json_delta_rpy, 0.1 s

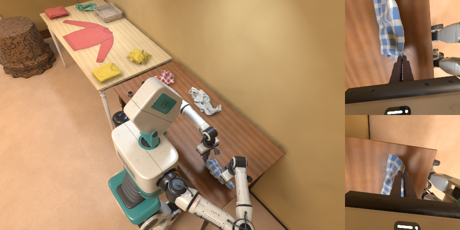R 381 -301 884, 4 7 -100, -100 2 -4, 7. L 386 -120 882, 3 -3 -100, -100 7 -3, 4. Base. Camera -229 -516 2118, 41 49 -77, 79 -61 3

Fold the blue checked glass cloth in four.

{"right": {"position": {"x": 7.1, "y": 2.0, "z": 8.3}, "grip": 0.06}, "left": {"position": {"x": 6.8, "y": 2.0, "z": 8.8}, "rotation": {"roll": 0.0, "pitch": 0.5, "yaw": 0.5}, "grip": 0.00}}
